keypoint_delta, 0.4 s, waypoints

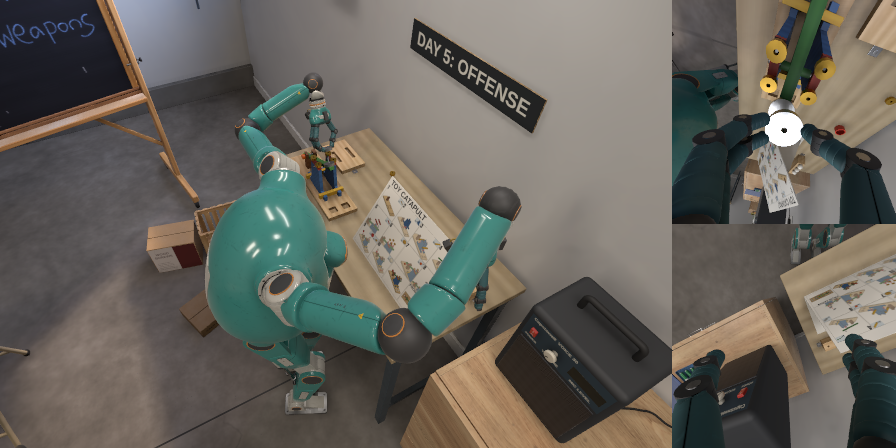R 302 776 525, -1 100 0, -9 0 100, 126, tips 0 -75 146, 12 74 147, -12 74 147. L -44 956 1246, 18 91 -38, 76 12 64, 33, tips 0 27 145, 12 -23 147, -12 -23 146. Base. Camera 1204, 0 75 66, 100 1 0

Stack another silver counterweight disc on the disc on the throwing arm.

R500499500500501500500500500i500500500m500500500 L502510496489499489512502508t500486496i500512497m500510497 B500500500
